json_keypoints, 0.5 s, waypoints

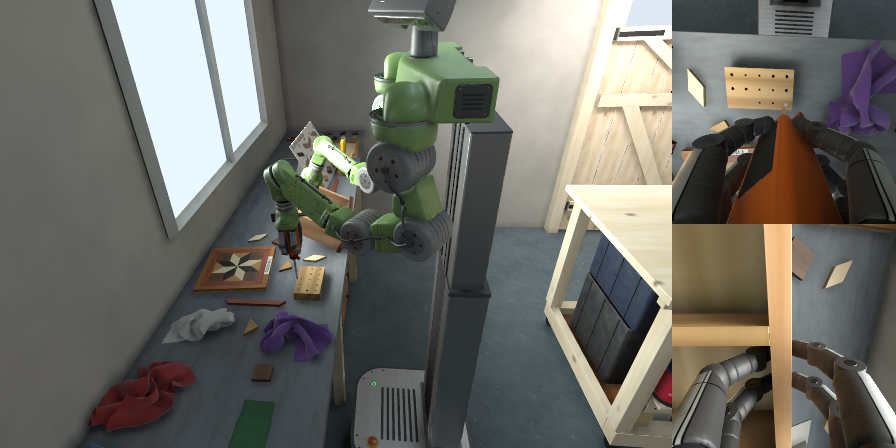R 459 -493 959, 41 1 -91, 91 3 41, 7, tips 18 -11 145, 18 11 146, -18 11 146, -18 -12 145. L 403 -27 1024, -4 -2 -100, -3 100 -2, 15, tips 20 15 144, 18 -17 145, -18 -19 145, -18 18 145. Base. Camera 120 989 1729, 12 -85 -51, -99 -11 -5
{"right": {"points": [409.8, -494.5, 1068.9, 446.5, -493.5, 953.9, 470.8, -492.8, 964.7], "thumb": [17.7, -11.5, 145.5], "index": [18.4, 11.2, 145.6], "middle": [-18.4, 10.9, 145.6], "ring": [-18.4, -11.8, 145.4]}, "left": {"points": [407.2, -24.9, 1143.9, 402.4, -9.6, 1023.7, 403.3, -45.1, 1024.3], "thumb": [20.1, 14.6, 143.8], "index": [18.4, -16.9, 144.9], "middle": [-18.4, -18.8, 145.4], "ring": [-18.4, 18.5, 145.3]}, "base": [0.0, 0.0, 0.000]}

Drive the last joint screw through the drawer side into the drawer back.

{"right": {"points": [409.7, -494.7, 1070.4, 448.9, -493.5, 956.6, 467.2, -492.9, 964.6], "thumb": [17.7, 23.5, 120.6], "index": [18.4, -36.9, 105.6], "middle": [-18.4, -37.6, 104.8], "ring": [-18.4, 35.2, 106.4]}, "left": {"points": [403.9, -25.2, 1126.6, 401.4, -14.5, 1006.6, 401.4, -35.3, 1006.6], "thumb": [18.3, -15.4, 124.8], "index": [16.4, 28.1, 111.9], "middle": [-20.4, 28.3, 111.4], "ring": [-18.4, -28.4, 111.2]}, "base": [0.1, 0.0, 0.000]}
